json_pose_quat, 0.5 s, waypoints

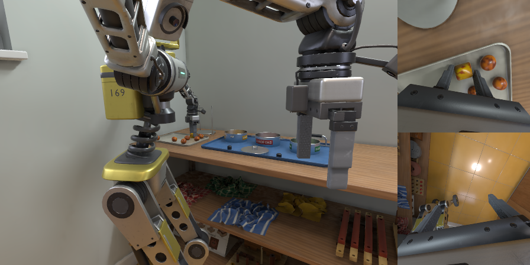R 376 -413 212, 0 0 -100, 0 -100 0, 110. L 52 661 27, 0 0 -100, 46 -89 0, 46. Base. Camera 239 -756 332, -10 97 -20, 99 10 -4
{"right": {"position": [0.376, -0.413, 0.212], "rotation": [0.000, 1.000, 0.000, 0.000], "gripper": 0.110}, "left": {"position": [0.052, 0.661, 0.027], "rotation": [0.001, 0.971, 0.239, -0.002], "gripper": 0.046}, "base": [0.000, 0.000, 0.000]}

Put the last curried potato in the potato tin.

{"left": {"position": [0.051, 0.661, 0.032], "rotation": [0.000, 0.971, 0.239, -0.002], "gripper": 0.040}}
